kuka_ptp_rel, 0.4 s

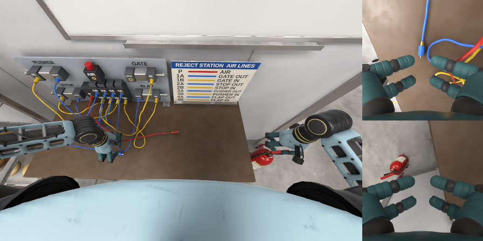R joints -38 51 25 131 55 -96 -55, 288 -386 131, 0 0 -100, 29 96 0, 20, tips 19 -18 109, 19 18 109, -19 18 109, -19 -18 109. L joints 80 82 -124 130 58 -59 -128, 283 307 66, -1 0 -100, 100 -8 -1, 20, tips 19 18 109, 19 -18 109, -19 -18 109, -19 19 109. Torso joints 834. Base. Head 1 62. Camera 116 1 676, 47 1 -88, 2 -100 0

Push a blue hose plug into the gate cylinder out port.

R: PTP_REL {A1 -0.11, A2 -0.08, A3 -0.01, A4 -0.06, A5 -0.09, A6 0.15, A7 -0.10}
R: GRIP(20.4)
L: PTP_REL {A1 -4.16, A2 -2.44, A3 1.35, A4 -2.38, A5 -2.28, A6 2.20, A7 1.58}
